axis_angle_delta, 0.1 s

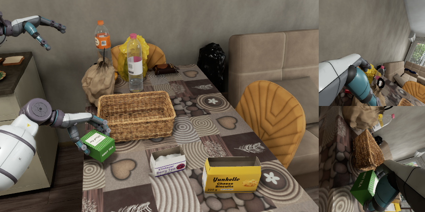R 805 -186 111, 40 -37 -84, 79 61 11, 76, tips 21 9 153, 30 105 154, 5 105 155. L 727 234 408, 77 -29 -57, -52 -80 -29, 119, tips 21 13 152, 30 -130 154, 6 -130 154. Camera 787 -938 761, 29 78 -56, 94 -35 0

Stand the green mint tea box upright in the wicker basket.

right position: 0.2 0.2 2.0; rotation: 0.09 0.23 0.97 2.1; gripper: 6.1; thumb: 0.0 0.9 0.0; index: 0.0 -0.4 0.0; middle: 0.0 -0.4 0.0
left position: 0.0 0.0 0.0
